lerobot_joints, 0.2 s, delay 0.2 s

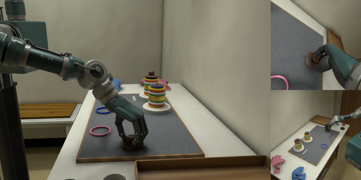R joints 102 59 -121 97 61 -41 52, 612 -272 37, 2 -3 -100, 100 7 2, 21, tips 15 30 123, 21 67 125, 4 65 125, -12 62 121, -28 64 109. Torso joints 636. Camera 760 -872 361, -21 94 -27, 98 22 0
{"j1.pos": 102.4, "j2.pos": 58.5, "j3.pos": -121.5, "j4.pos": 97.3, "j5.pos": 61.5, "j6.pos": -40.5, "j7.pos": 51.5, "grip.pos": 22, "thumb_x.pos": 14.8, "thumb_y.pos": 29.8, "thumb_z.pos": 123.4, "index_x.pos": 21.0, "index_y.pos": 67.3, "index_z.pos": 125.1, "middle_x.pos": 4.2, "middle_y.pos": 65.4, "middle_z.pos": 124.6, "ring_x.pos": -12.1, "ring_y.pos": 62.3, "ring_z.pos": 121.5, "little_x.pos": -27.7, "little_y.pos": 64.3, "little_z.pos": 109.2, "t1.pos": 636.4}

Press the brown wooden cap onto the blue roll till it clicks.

{"j1.pos": 102.4, "j2.pos": 58.5, "j3.pos": -121.5, "j4.pos": 97.3, "j5.pos": 61.4, "j6.pos": -40.5, "j7.pos": 51.5, "grip.pos": 6, "thumb_x.pos": 16.8, "thumb_y.pos": 46.8, "thumb_z.pos": 117.7, "index_x.pos": 20.1, "index_y.pos": 53.2, "index_z.pos": 121.4, "middle_x.pos": 4.3, "middle_y.pos": 59.8, "middle_z.pos": 122.8, "ring_x.pos": -12.1, "ring_y.pos": 61.0, "ring_z.pos": 121.5, "little_x.pos": -27.7, "little_y.pos": 62.3, "little_z.pos": 109.2, "t1.pos": 636.4}
